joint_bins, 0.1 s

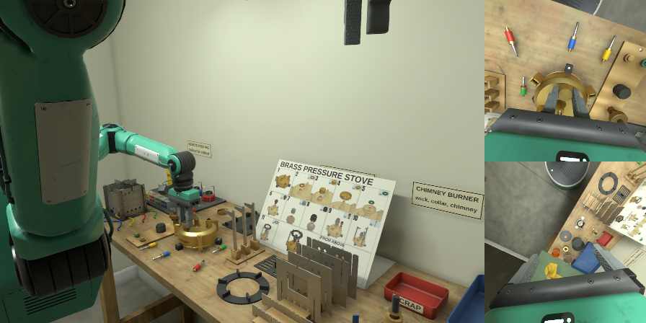R joints 2 147 6 66 -37 115 -149, 402 -532 602, 0 0 -100, 65 76 0, 110. L joints 101 49 -104 123 -87 81 -94, 474 193 86, 0 0 -100, -23 97 0, 28. Torso joints 601. Base. Camera 36 -802 548, 55 80 -23, 82 -57 -4

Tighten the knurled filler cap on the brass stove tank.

128 128 128 128 128 128 128 255 128 128 128 128 128 128 128 41 128 128 128 128
